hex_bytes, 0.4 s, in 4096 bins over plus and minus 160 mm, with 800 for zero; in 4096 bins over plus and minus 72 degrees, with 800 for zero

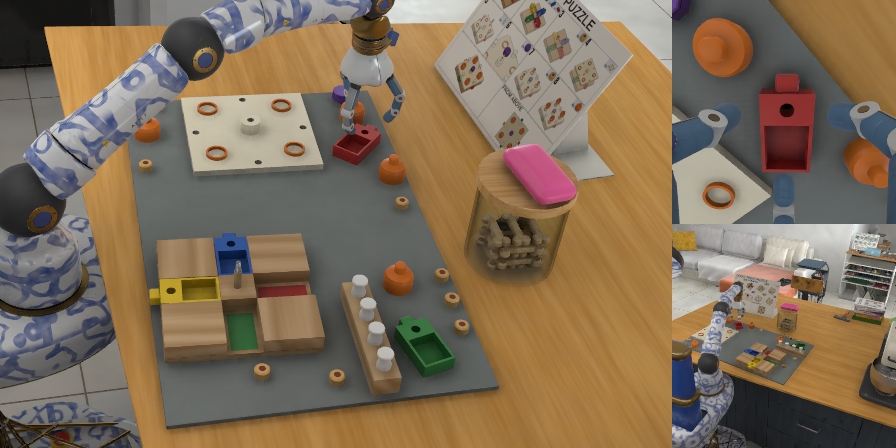R 145 1075 1598, 4 100 8, 50 5 -86, 72, tips 0 -44 146, 38 22 146, -38 22 147. Base. Camera 1152, 6 64 77, 100 -9 0

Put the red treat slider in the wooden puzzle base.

8A07B58CC8018028057EC800800800800800800800800800800800800
